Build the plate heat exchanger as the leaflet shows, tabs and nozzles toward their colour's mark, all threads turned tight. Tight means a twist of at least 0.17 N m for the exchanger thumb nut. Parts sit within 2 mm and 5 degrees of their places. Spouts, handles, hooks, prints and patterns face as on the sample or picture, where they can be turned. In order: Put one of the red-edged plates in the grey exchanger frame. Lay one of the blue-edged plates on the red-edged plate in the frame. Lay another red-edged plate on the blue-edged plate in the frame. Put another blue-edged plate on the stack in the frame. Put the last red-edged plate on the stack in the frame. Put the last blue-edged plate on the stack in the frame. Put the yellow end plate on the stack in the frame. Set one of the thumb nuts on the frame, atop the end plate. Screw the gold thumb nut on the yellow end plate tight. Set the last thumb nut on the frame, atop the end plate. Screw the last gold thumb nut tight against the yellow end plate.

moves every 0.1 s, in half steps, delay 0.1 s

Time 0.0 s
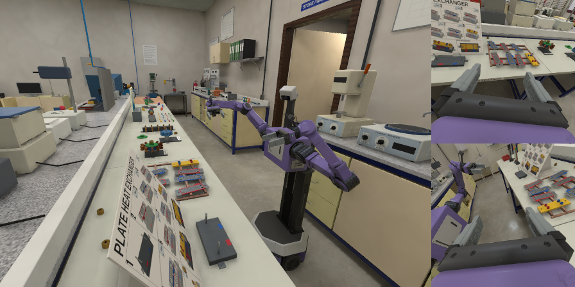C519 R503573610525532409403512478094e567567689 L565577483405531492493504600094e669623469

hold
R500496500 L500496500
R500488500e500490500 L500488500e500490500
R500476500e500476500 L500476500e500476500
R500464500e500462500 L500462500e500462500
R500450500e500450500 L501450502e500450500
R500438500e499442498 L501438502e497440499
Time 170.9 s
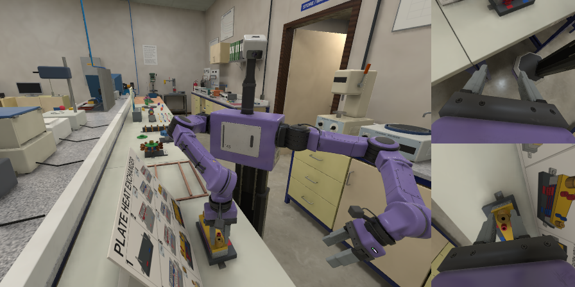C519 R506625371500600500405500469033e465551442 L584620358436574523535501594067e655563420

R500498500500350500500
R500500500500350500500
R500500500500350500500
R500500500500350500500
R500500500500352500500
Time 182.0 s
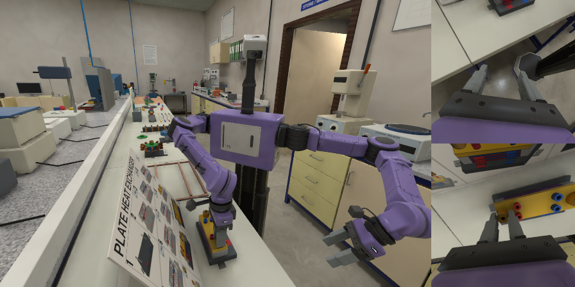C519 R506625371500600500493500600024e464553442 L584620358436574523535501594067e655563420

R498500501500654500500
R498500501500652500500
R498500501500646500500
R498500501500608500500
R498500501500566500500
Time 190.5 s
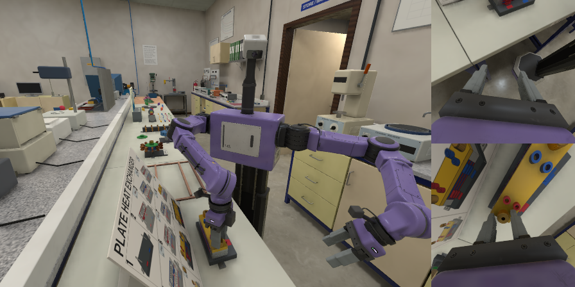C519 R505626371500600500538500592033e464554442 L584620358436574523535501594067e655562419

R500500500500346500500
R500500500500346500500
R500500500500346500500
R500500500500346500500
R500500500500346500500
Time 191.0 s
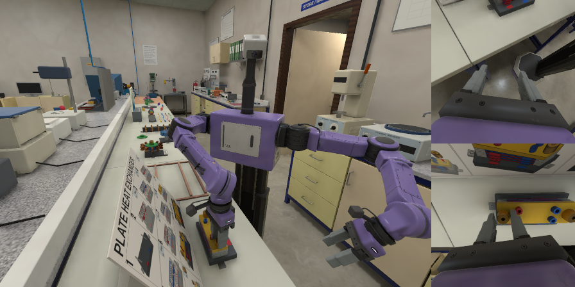C519 R505626371500600500435499576033e465553442 L584620358436574523535501594067e655562419

R500500500500346500500
R501500502499346498500
R501500502499346498500
R498500501499348498500
R498498501500348500500
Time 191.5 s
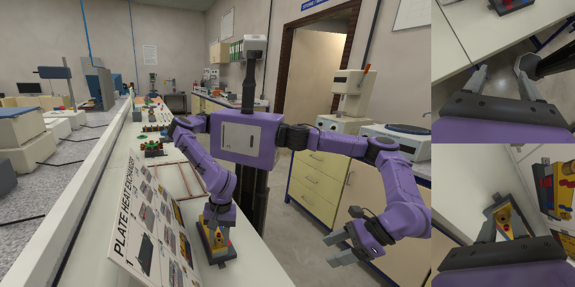C519 R505626371500600500401500485033e465552442 L584620358436574523535501594067e655562419

R498498501500348500500
R500500500500346500500
R500500500500346500500
R500500500500346500500
R500500500500346500500
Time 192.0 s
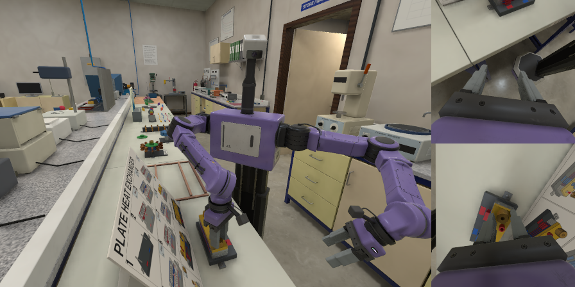C519 R505626371500600500459500409033e465552442 L584620358436574523535501594067e655562419

R500500500500346500500
R500500500500346500500
R500498500500346500500
R500498500500346500500
R500498500500348500500
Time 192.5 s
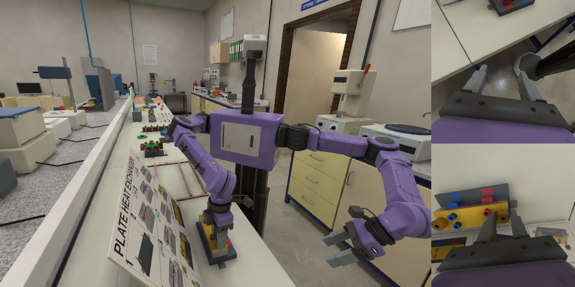C519 R505626371500600500555500416033e465552442 L584620358436574523535501594067e655562419

R500500500500354500500
R500500500500392500500
R501500502500434500500
hold
hold
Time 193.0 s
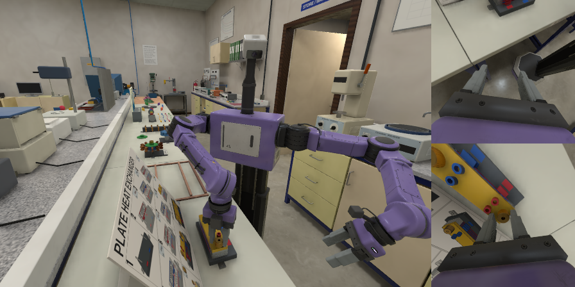C519 R505626371500600500597500477033e465552442 L584620358436574523535501594067e655562419

R498500501
hold
hold
hold
hold
R500500500500544500483
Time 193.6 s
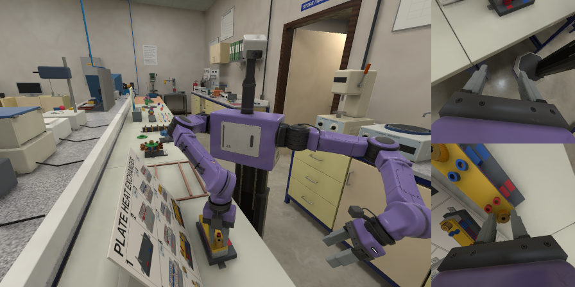C519 R505626371500600500598500479033e465552442 L584620358436574523535501594067e655562419

R500500500500590500500e504498499
R498500501500630500500
R498500501500646500500
R498500501500650500500
R498500501500652500500
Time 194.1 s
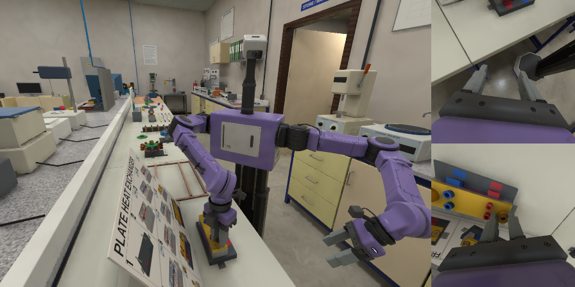C519 R505626371500600500560500420024e465551442 L584620358436574523535501594067e655563420

R498500501500654500500
R500500500500654500500
R500500500500654500500
R500500500500654500500
R500500500500654500500e504498499
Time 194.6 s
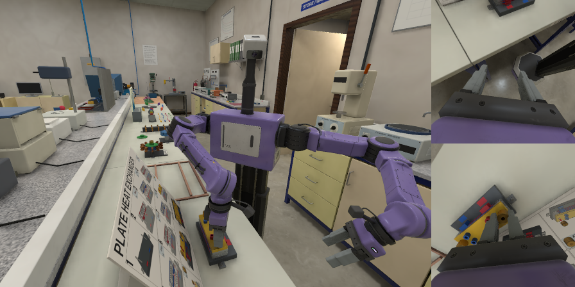C519 R505626371500600500465500407024e465552442 L584620358436574523535501594067e655563420

R500500500500654500500
R499500498500654500500
R497500499500652500500
R497500499500652500500
R497500499500654500500
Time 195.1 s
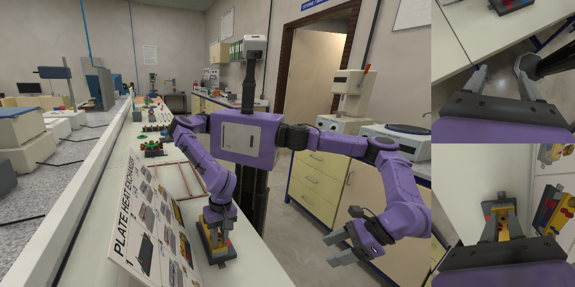C519 R505626371500600500402500479024e465552442 L584620358436574523535501594067e655563420

R497500499500654500500
R497500499500654500500
R497500499500654500500
R497500499500654500500
R497500499500654500500
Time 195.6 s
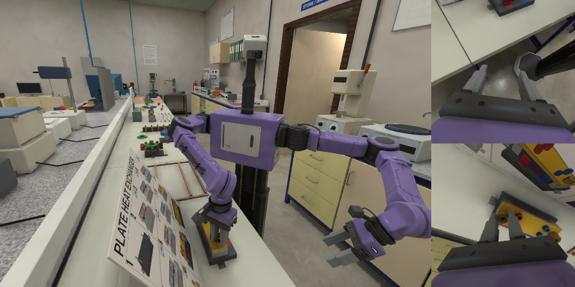C519 R506626371500600500430500571024e465553442 L584620358436574523535501594067e655563420

R497500499500654500500
R497500499500654500500
R497500499500654500500e502496499
R497500499500654500500
R497500499500654500500
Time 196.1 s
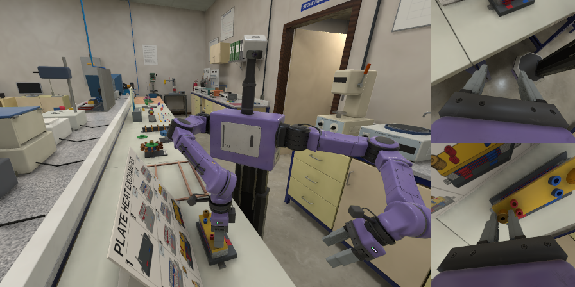C519 R506626371500600500523500597024e464553442 L584620358436574523535501594067e655562420

R497500499500654500500
R497500499500646500500
R498500501500608500500
R498500501500566500500
hold
